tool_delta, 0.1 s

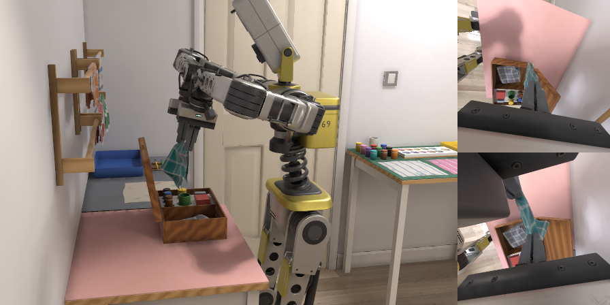R -145 363 1545, -19 97 -16, -95 -22 -22, 2. L -113 364 1460, -25 96 8, -95 -23 -21, 2. Base. Camera 716, 0 25 97, 100 -2 0

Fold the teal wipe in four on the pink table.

R537503494503501499498 L535503484503501498498 B500500500
